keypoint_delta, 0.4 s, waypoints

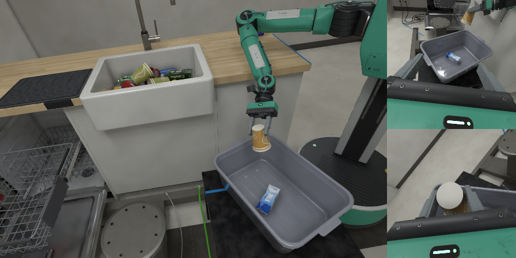R 191 579 635, -30 47 -83, -80 35 49, 52. L 657 507 475, -91 39 11, 15 5 99, 110. Camera 1426, -6 65 76, 100 10 0

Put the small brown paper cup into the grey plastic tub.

R552603401539538520527508490 L500500500500500500500500500
